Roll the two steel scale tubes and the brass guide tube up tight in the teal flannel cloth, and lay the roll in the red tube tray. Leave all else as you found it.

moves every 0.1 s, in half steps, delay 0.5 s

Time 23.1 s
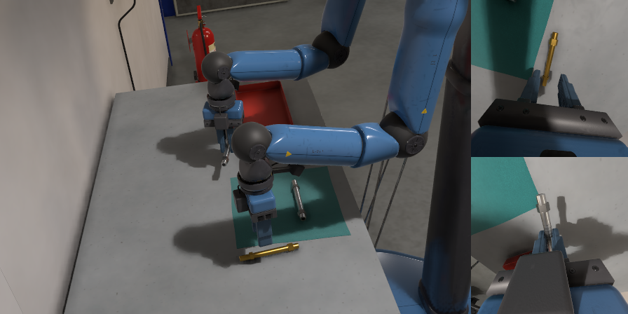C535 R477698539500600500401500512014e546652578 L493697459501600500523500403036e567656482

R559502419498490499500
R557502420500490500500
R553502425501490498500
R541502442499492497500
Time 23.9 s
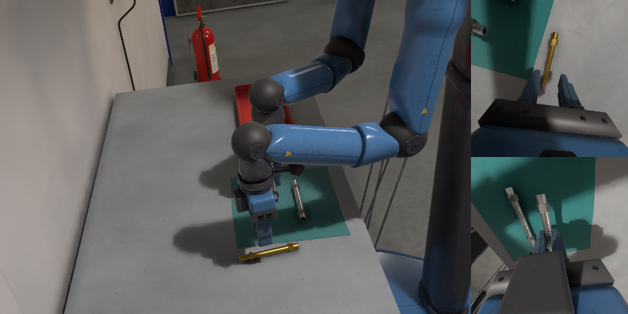C535 R502700505499600501400500497014e552651568 L493697459501600500523500403036e567656482

hold
R499516502
R499532502
R499538502
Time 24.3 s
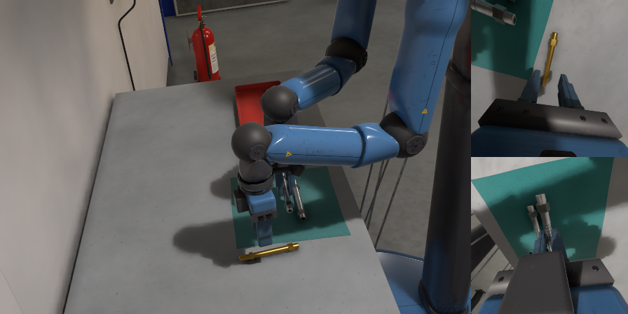C535 R508700498500600500400500494014e553649563 L493697459501600500523500403036e567656482

R499536502
R499530502
R500524500500500500514
R502512501500500500506
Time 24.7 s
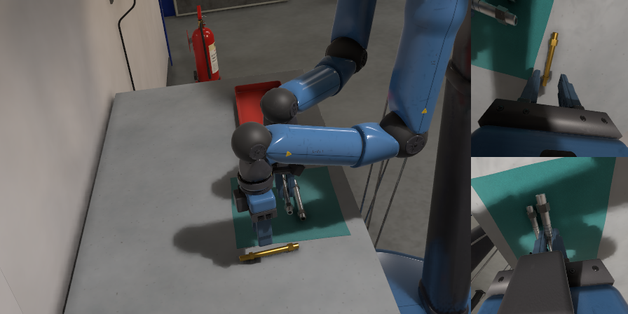C535 R507703498500600500400500494014e553650564 L493697459501600500523500403036e567656482

hold
hold
R500500500
hold
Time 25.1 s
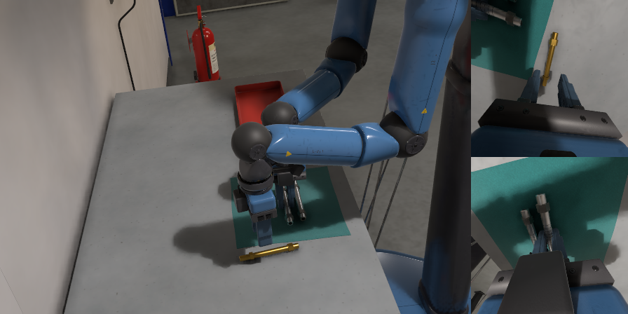C535 R507711498500600500400500494014e553650564 L493697459501600500523500403036e567656482

hold
hold
R500488500
R500478500500500500508
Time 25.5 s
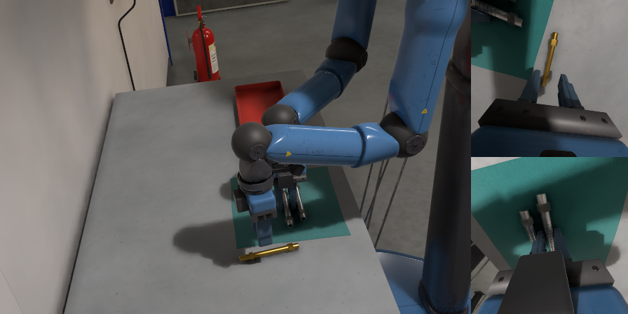C535 R507711498500600500400500494020e553650564 L493697459501600500523500403036e567656482

R500476500
R502478501500500500528
R507484504
R514494509500500500528
R518500510
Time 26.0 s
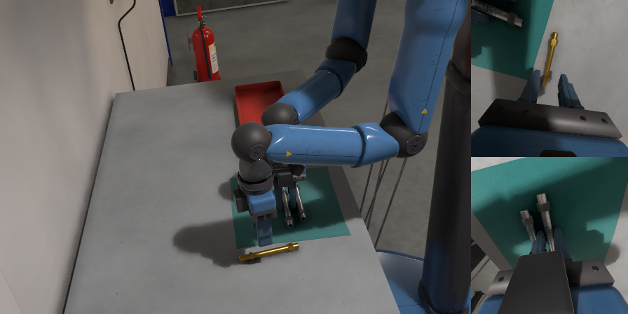C535 R507709498500600500400500494020e553650564 L493697459501600500523500403036e567656482

R518504510
R511510506
R502518501500500500494
R500522500
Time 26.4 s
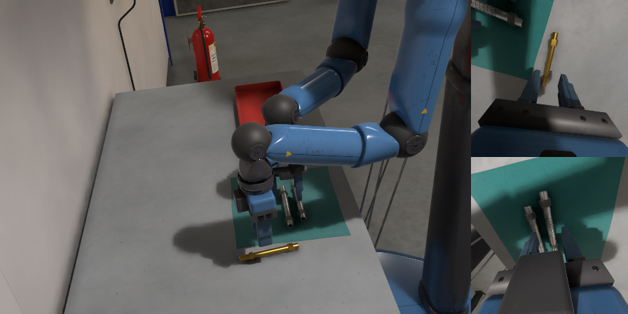C535 R509706499500600500400500494060e554650565 L493697459501600500523500403036e567656482

R499520502500500500484
R500514500
R500508500
R500502500
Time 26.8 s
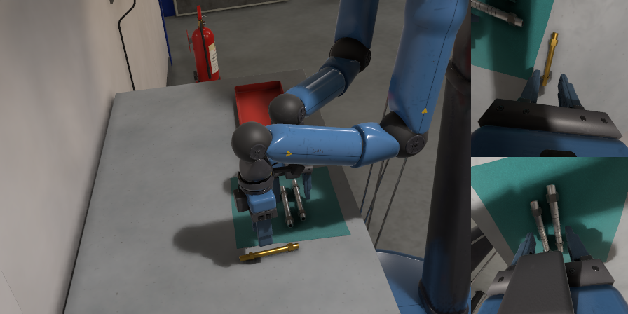C535 R511708501500600500400500494060e556651567 L493697459500600500523500403036e567656482

hold
R500500500500500500492
R500498500
R500498500500500500492
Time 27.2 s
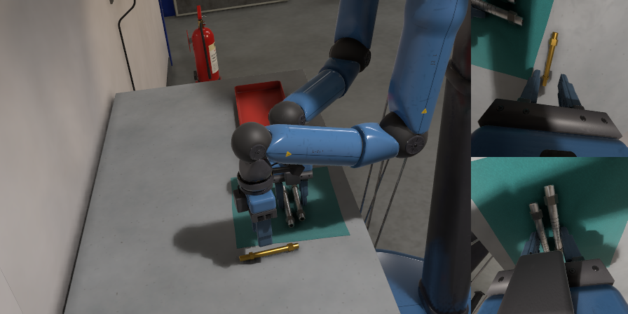C535 R511712501500600500400500494044e555651567 L493697459501600500523500403036e567656482

hold
R500500500500500500507
hold
hold
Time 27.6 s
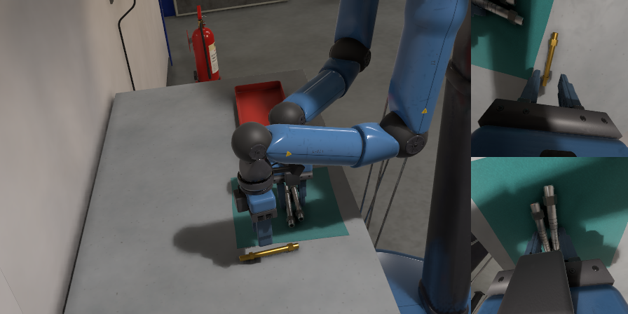C535 R511711501500600500400500494036e555651567 L493697459501600500523500403036e567656482

hold
hold
hold
hold
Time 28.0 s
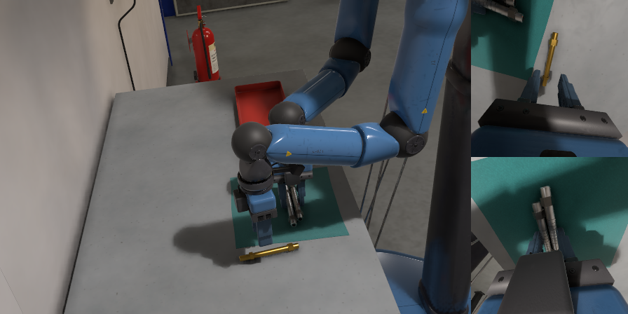C535 R511711501500600500400500494031e555651567 L493697459500600500523500403036e567656482

hold
R502480501 L507514504500502500496
R501458503500500500503 L516532508500502500494
R504446518 L518544508500502500500
R508444539500500500496 L515548507499504502504
R511464567 L509546505
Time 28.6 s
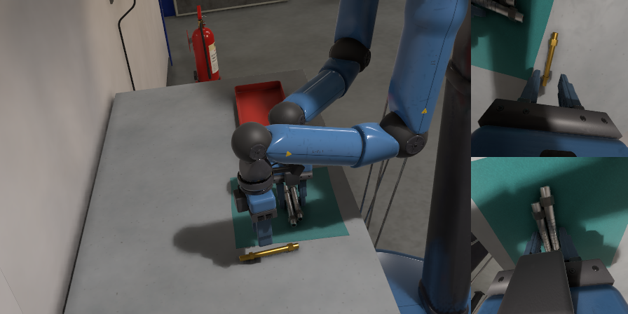C535 R511711501500600500400500494038e555651567 L493697459501600500523500403036e567656482

R514492589500500500491 L503536503500500500500
R517504601 L500520500
R517506601 L500504500500500500470
R517506599
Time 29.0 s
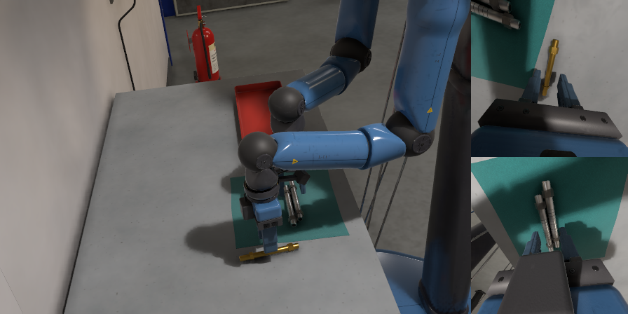C535 R512700505500600500400500494041e557652570 L496707461500600500520500402030e572657483

R515504592
R510502556
R504502518503500499503
hold
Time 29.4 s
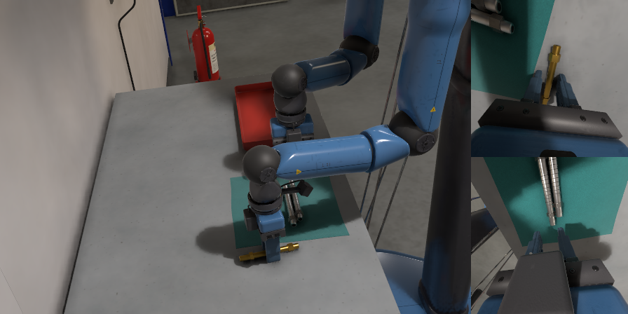C535 R515700526500600499400500494032e567656586 L496712461500600500520500402030e573657484

hold
hold
R500498500500500500503
R500498500500500500495
